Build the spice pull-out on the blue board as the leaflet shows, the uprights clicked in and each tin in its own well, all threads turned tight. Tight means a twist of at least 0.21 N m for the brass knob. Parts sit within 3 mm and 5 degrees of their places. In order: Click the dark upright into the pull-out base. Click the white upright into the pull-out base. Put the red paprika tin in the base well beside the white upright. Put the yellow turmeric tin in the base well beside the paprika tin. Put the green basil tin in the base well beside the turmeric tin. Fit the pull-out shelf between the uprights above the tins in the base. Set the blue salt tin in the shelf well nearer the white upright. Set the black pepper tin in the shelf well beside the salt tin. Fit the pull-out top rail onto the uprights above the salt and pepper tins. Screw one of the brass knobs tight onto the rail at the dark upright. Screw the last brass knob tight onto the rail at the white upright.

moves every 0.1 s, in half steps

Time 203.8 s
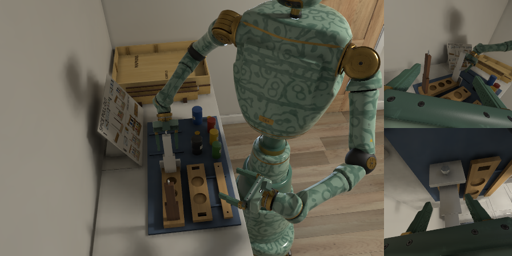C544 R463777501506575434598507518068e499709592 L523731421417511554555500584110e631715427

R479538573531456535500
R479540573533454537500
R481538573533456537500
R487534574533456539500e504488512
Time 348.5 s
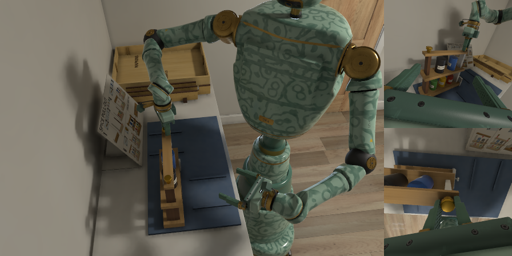C544 R468738488502600498471502596026e456676561 L523731420417511554555500584110e631715427

R502500500498608498500
R502500500498610500500
R502500500498610500500
R500500500498610500500
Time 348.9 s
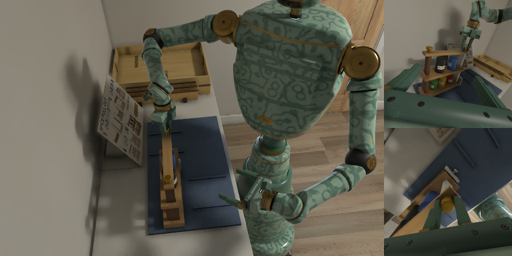C544 R468738488502600497552501586026e456675561 L523731420417511554555500584110e630715427

R500500500498610500500
R500500502498608500500
R500500502498608500500
R500500502498610500500
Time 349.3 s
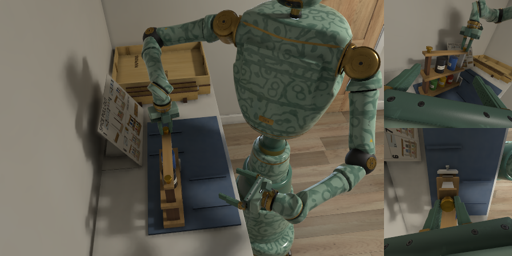C544 R468738487501600496598500520026e456674561 L523731420417511554555500584110e630715427

R500500502500610500500
R500500502500608500500
R500500502500608500500
R502500502500610500500
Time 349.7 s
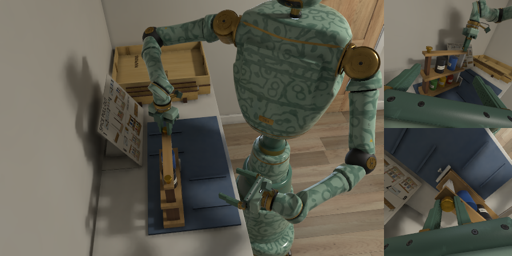C544 R467738487500600496581498442026e455674561 L523731420417511554555500584110e630715427

R502500502500610500500
R500500502498610500500
R502500502498608500500
R502500502498608500500
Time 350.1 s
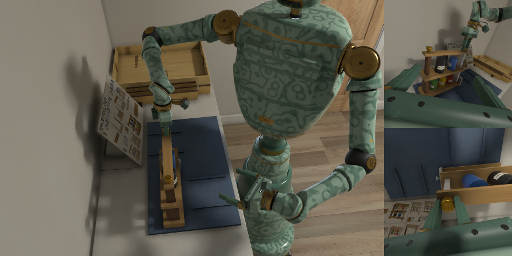C544 R467738488498600497512498401026e455673560 L523731421417511554555500584110e630715427

R502500502498608500500
R502500502498602498500
R502500502498564500500
R502500500498522500500
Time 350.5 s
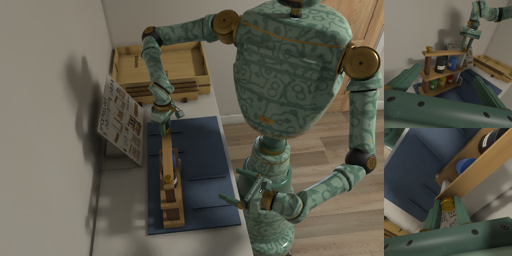C544 R467738488499600499454498411026e455673560 L523731420417511554555500584110e630715427

R502500500
hold
R502500500500500500516
hold
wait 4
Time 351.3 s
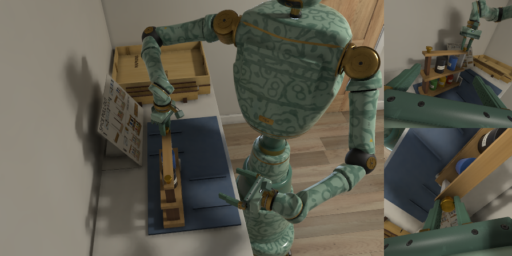C544 R467738488499600499454498411026e455673560 L523731421417511554555500584110e630715427

hold
hold
R500500500498492500500
R500500500500452500500
